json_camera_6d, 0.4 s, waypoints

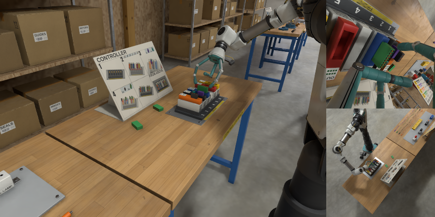R 198 -109 1099, -41 90 -17, -37 -33 -87, 80, tips 0 53 154, 37 22 199, -37 21 199. Base. Camera 1398, 2 -88 -48
{"arm": {"position": [0.198, -0.109, 1.099], "rotation": [0.833, 0.291, -0.471, -0.373, -0.332, -0.866], "gripper": 0.080, "thumb": [0.000, 0.053, 0.154], "index": [0.037, 0.022, 0.199], "middle": [-0.037, 0.021, 0.199]}, "base": [0.000, 0.000, 0.000]}

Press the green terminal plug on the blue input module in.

{"arm": {"position": [0.197, -0.130, 1.083], "rotation": [0.837, 0.282, -0.469, -0.495, 0.026, -0.869], "gripper": 0.079, "thumb": [0.000, 0.053, 0.154], "index": [0.037, 0.021, 0.199], "middle": [-0.037, 0.021, 0.199]}, "base": [0.000, 0.000, 0.000]}
